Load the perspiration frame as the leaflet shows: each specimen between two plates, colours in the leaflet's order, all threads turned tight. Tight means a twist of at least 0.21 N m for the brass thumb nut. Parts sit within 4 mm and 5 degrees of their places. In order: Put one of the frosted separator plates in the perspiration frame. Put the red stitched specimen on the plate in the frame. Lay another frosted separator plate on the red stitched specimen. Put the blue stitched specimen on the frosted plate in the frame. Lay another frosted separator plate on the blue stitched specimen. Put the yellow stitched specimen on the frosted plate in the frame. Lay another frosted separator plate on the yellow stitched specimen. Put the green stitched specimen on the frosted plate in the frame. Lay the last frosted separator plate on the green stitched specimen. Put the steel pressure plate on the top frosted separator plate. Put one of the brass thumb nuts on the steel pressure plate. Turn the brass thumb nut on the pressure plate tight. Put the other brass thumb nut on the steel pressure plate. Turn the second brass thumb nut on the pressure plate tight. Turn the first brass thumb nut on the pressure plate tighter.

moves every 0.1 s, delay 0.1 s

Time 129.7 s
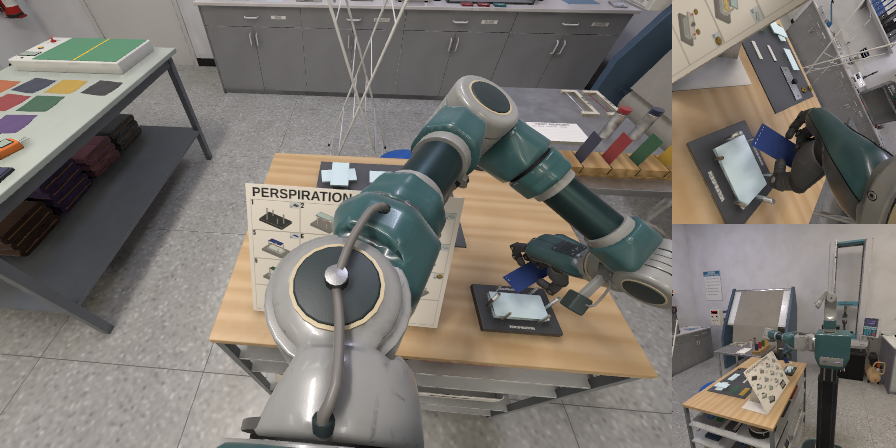C550 R600630322514599509464496593022t517522606i517572608m507544565r490542557l478541553e548553340 E414550

R501501489499518506500
R501502490499518506500
R501503490498517506500
R501505491498516506500
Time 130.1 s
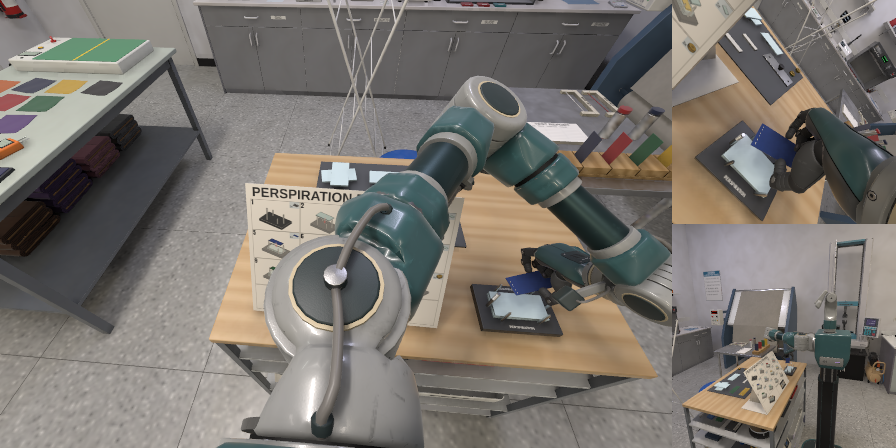C550 R601630318507600505487496599022t517522606i517572608m507544565r490542557l478541553e549552339 E414550

R501505493498513504500
R500506495499510503500
R499505497499506502500
R499504498
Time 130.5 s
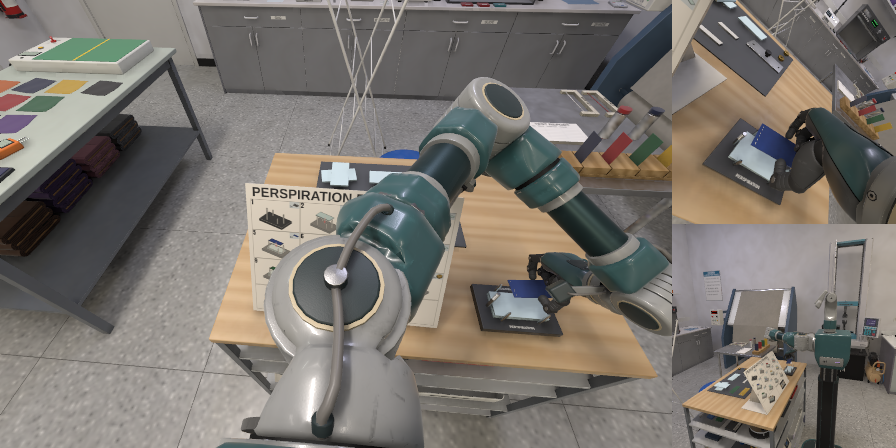C550 R601633315501600502506498600022t517522606i517572608m507544565r490542557l478541553e550553339 E414550

hold
hold
hold
hold
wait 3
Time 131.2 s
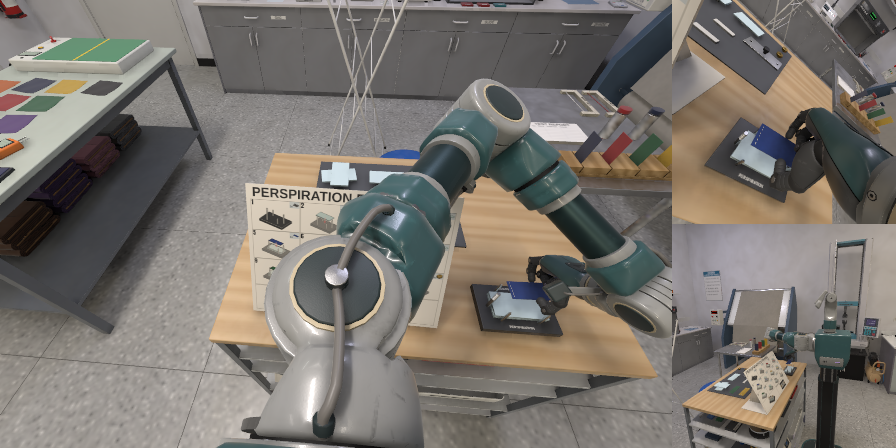C550 R601634315500600501509499600022t517522606i517572608m507544565r490542557l478541553e550553339 E414550

hold
R500508499502500502500
R501517499503501503500
R501525498503501502500
R500527499
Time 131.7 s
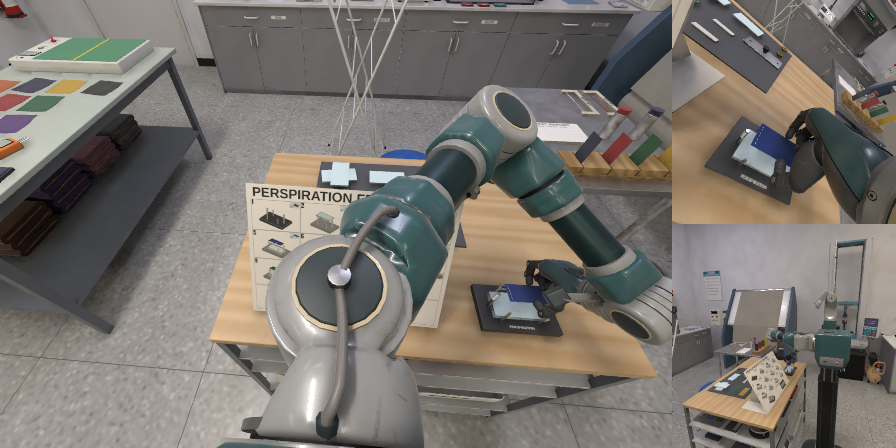C550 R602639315497600504509496599022t517522606i517572608m507544565r490542557l478541553e552554337 E414550

R498527499t499502499i501494498
R498523499
R499517499
R499512499i501495498
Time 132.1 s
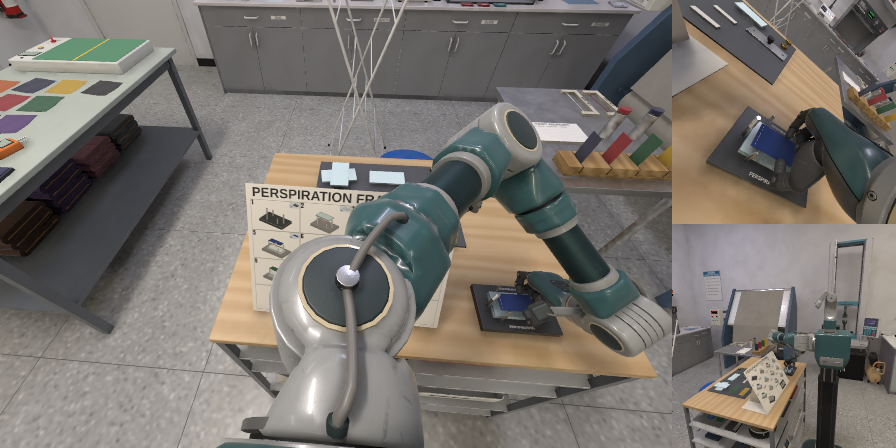C550 R602649315497600505509496599022t517521607i517571608m507544565r490542557l478541553e555559334 E414550

Rt500501500i500498500
R499501499t500499500i500501500
Rt500498500i500502500
Rt500497500i500503500
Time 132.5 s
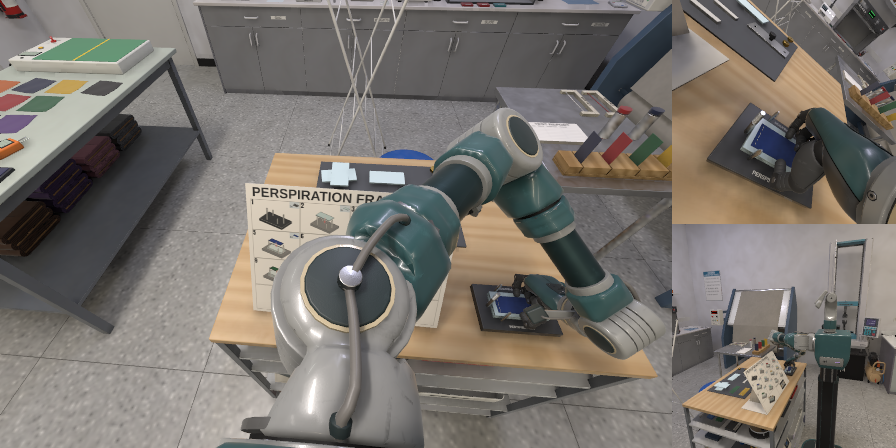C550 R602652315497600505509496599022t516521607i517572609m507544565r490542557l478541553e556560333 E414550

Rt500497500i500503500
Rt498495502i499506500m500500502r500499501l500500501
Rt498495502i499505499m500499505r500500503l500499504
Rt499495502i499503499m500500506r500500504
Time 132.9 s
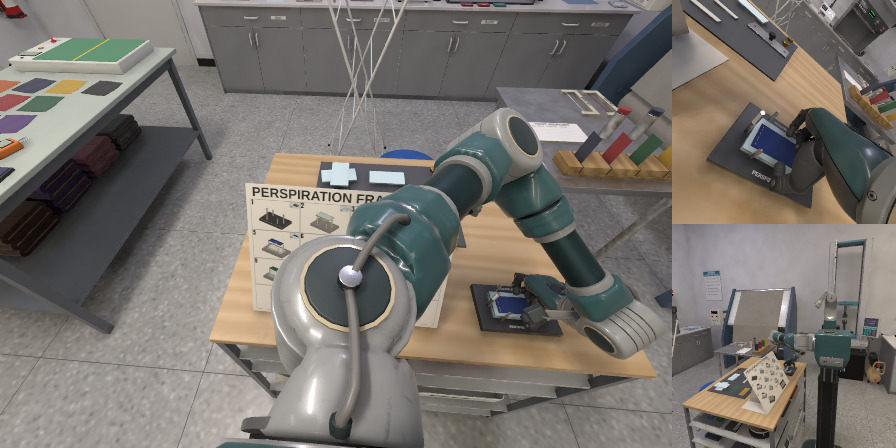C550 R602651315497600505509496599030t515517607i516578608m507544567r490542558l478540554e556560333 E414550

Rm500500506r500499503
R499499499t500496501m500500505r500500502l500500502
R499490499r500500502
R499478499t500498500r500500502l500500502
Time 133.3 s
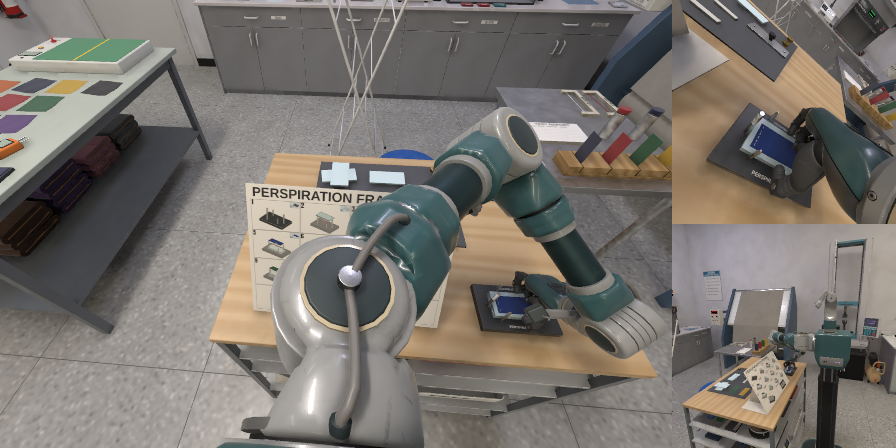C550 R602650315497600505510496599034t515512609i516578608m507544574r490542562l478540557e555560334 E414550

R500467500499500499500t501502499
R502463500498500498500t501503499r500500502l501500501
R502466500497499498500r500500502l501500501
R502474499
